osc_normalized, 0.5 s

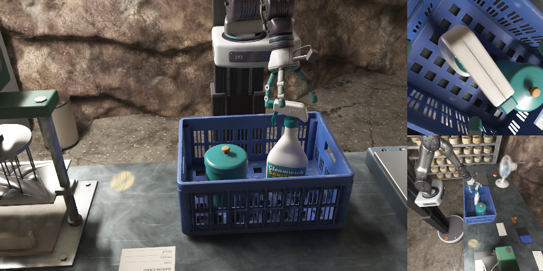R 462 62 1126, 47 7 -88, 13 -99 -1, 118, tips 0 -65 124, 57 33 123, -57 33 123. Camera 1326 -152 1589, -84 1 -54, 3 100 -4

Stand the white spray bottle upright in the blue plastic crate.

[-0.186, -0.030, 0.409, 0.000, 0.000, 0.000, -0.97, 0.000, 0.000, 0.000, 0.000, 0.000, 0.000, 0.000, 0.000, 0.000]
